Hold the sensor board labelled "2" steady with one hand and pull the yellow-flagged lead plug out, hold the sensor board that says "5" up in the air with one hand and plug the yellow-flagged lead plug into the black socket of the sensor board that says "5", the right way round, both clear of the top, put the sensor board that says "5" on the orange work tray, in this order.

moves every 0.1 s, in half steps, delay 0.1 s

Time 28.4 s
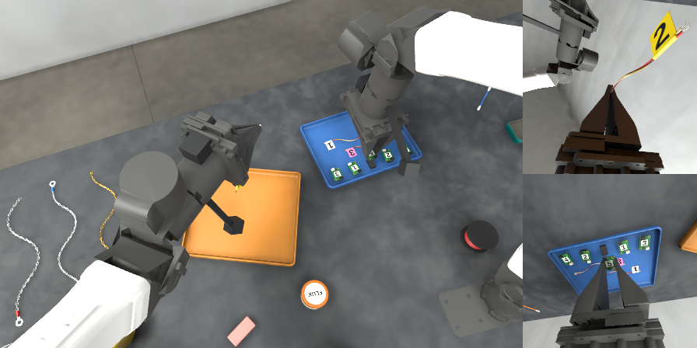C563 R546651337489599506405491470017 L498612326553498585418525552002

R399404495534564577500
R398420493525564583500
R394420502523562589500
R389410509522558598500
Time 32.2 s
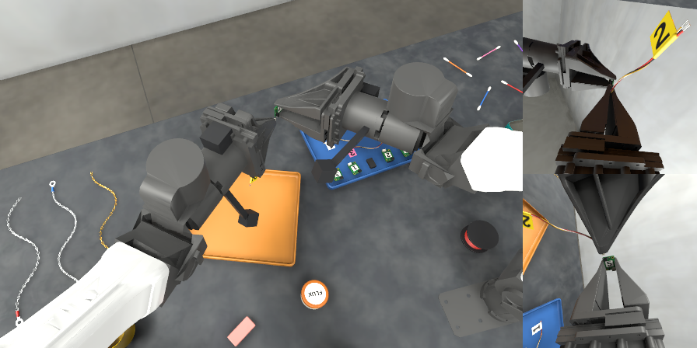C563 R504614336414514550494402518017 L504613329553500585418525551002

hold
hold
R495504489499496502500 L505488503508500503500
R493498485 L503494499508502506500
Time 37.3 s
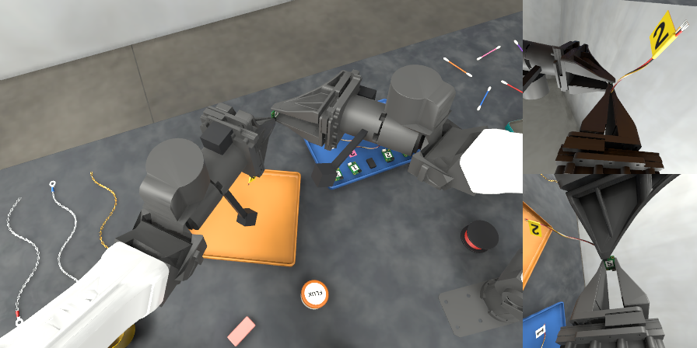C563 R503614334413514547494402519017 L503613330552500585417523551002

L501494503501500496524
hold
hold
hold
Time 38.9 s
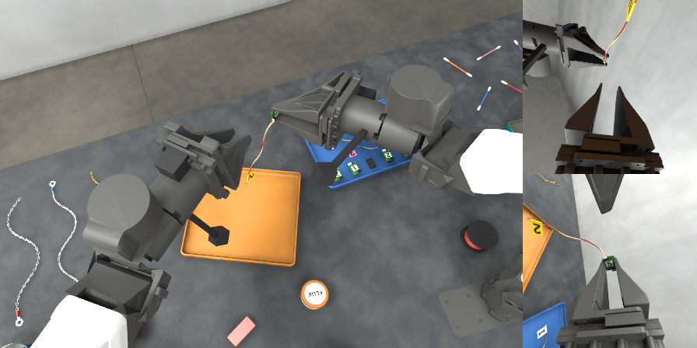C563 R503614334413514547495402521017 L489607320549494587416522550026

R474522475476498461500 L382554467483512500500
R462550474460496438500 L386550472
R457572470453496421500 L396530474490518498500
R461596465446494406500 L412508476496520499500
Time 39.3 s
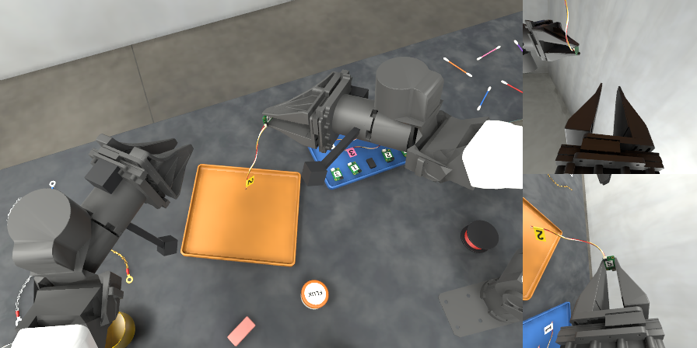C563 R498613331414527544484405527017 L468611318545498589413522544026

R471628461440492393500 L437498478
R485652451438492382500 L458486480
R498658443442488377500 L479476485
R506652439445486376500 L492472490
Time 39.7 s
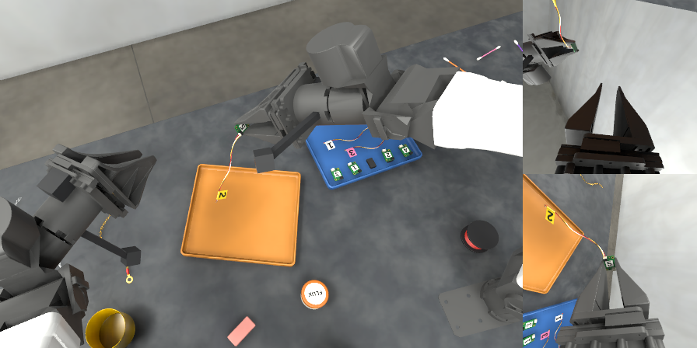C563 R489618330425556535458419540017 L457615316547502588414525545026

R510642436449482377500
R515636440452480379500
R527644441458478388500
R540654442463480402500
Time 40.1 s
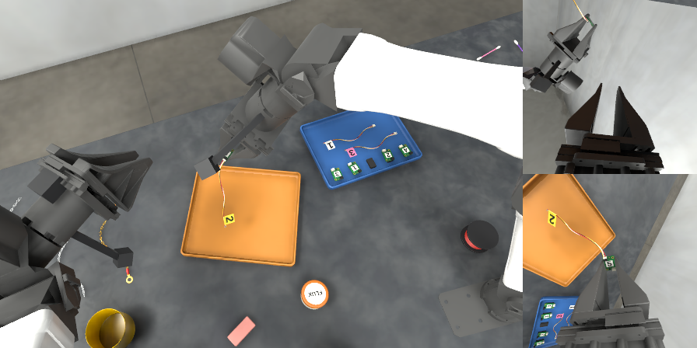C563 R481634326459590515424457549017 L456614314552500586417524550026

R555660445471484422500
R560654452
R550624466487492462500
R531592480
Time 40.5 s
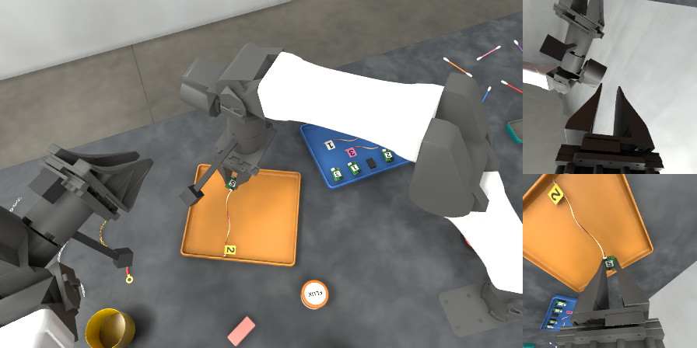C563 R484654320490599502412490547017 L456614314552500585417524551026

R514570490
R501560496
R497552498
R497546498
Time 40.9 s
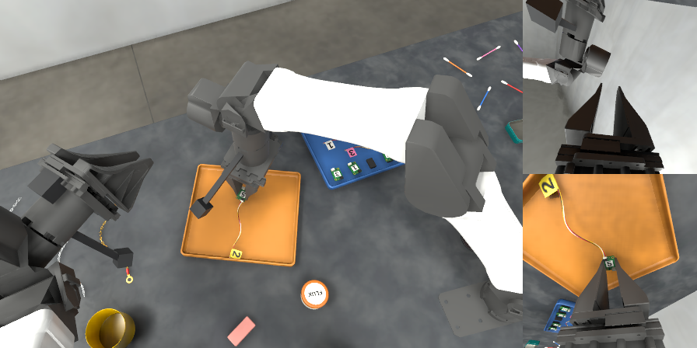C563 R488661319496600500411496546017 L456614314553500585417524551026

R499540497
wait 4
R497504501503498499500
R496476502505498503517
R495470504
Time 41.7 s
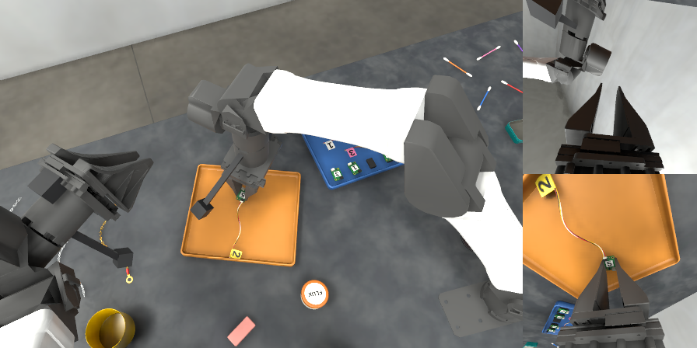C563 R488661319495600500411496546017 L456614314553500585417524551026

R496470502
hold
R497472501
R496464499
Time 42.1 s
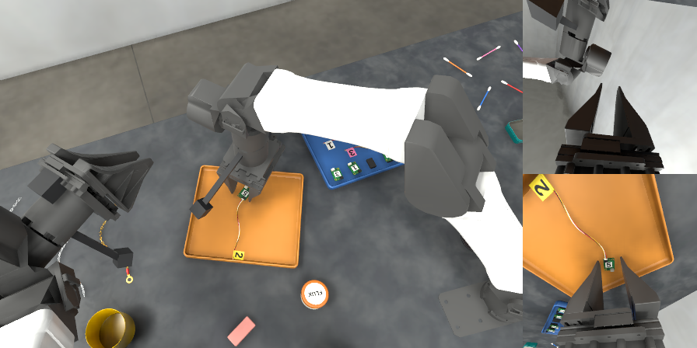C563 R487661319495600501411495546034 L456614314553500585417524551026

R497448501
R499412504503500507500
R504376508502500511500
R509356508504502512500
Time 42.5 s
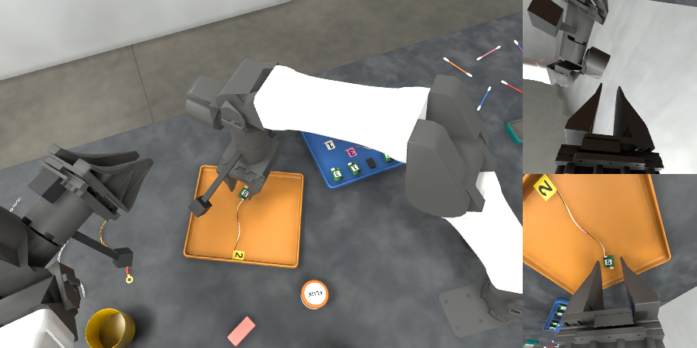C563 R487659319495600501411495546034 L456614314553500585417524551026

R512348504504500515500
R514358497
R518382495502500511500
R517416493
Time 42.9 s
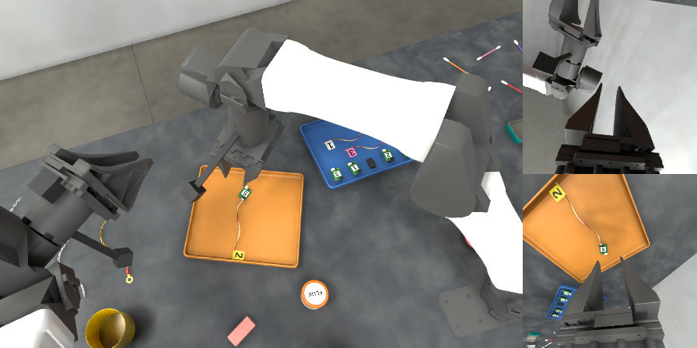C563 R486645321490599503412490546034 L456613314552500585417524551026

hold
R517466493
hold
hold
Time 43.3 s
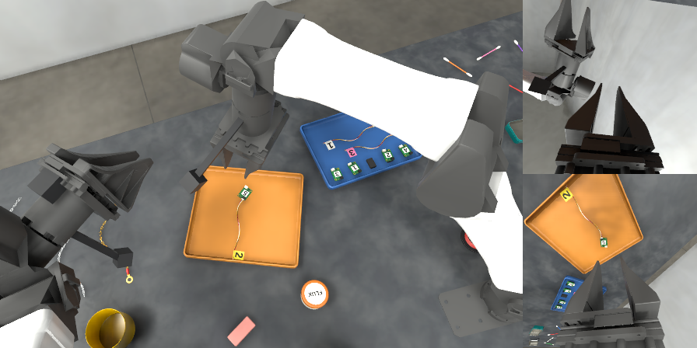C563 R488636320488599503412488546034 L456613314552500585417524551026

hold
hold
hold
hold
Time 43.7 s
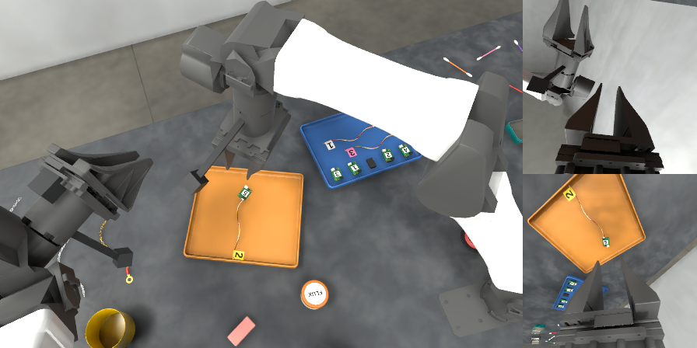C563 R488636320489599503412489546034 L456613314552500585417524551026

hold
hold
hold
hold
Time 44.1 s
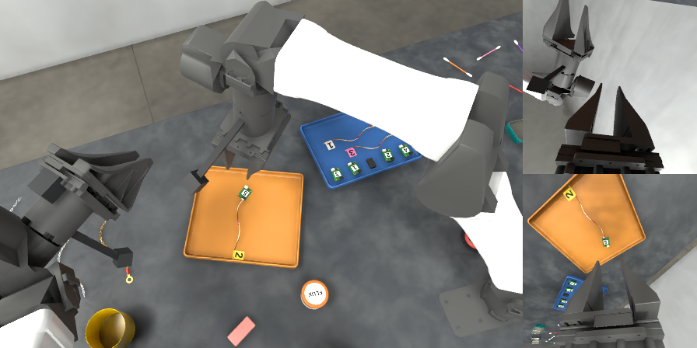C563 R488636320489599503412489546034 L456613314552500585417524551026

done
